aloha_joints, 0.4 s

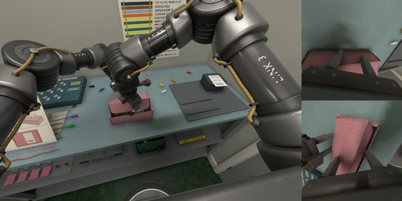R joints 118 -6 -116 103 -62 1 76, 520 16 118, 36 1 -93, -80 -52 -31, 76. L joints 100 1 -125 55 -47 44 -22, 640 26 54, -12 -35 -93, 2 -93 35, 54. Torso joints 706. Base. Head -10 47. Camera 128 -14 541, 67 -12 -73, -17 -98 0
[1.750, 0.012, -2.187, 0.955, -0.820, 0.772, -0.379, 0.49, 2.057, -0.100, -2.020, 1.793, -1.085, 0.019, 1.326, 0.69, 0.706, 0.000, 0.000, 0.000, -0.175, 0.820]

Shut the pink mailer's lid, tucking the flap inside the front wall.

[1.749, 0.009, -2.190, 0.951, -0.820, 0.780, -0.383, 0.49, 2.019, -0.107, -2.037, 1.799, -1.077, -0.018, 1.331, 0.77, 0.706, 0.000, 0.000, 0.001, -0.174, 0.820]
